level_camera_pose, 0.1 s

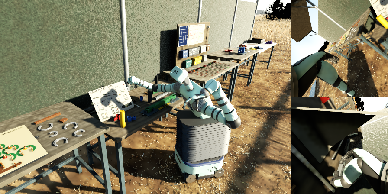R -266 799 1857, -24 94 25, -76 -2 -65, 14, tips 14 21 91, 14 58 91, 5 37 62. L 279 542 1015, -27 94 -22, 92 32 23, 81, tips 13 10 103, 18 -89 104, 3 -90 105. Base. Camera 883, -1 41 91, 100 2 0
R434700714476594525424498435014t500500500i500500500m500500500 L570636504473594478592532523081t500500500i500500500m500500500 B500500500

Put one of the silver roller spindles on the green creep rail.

Ri499500500m500500499 B501487521
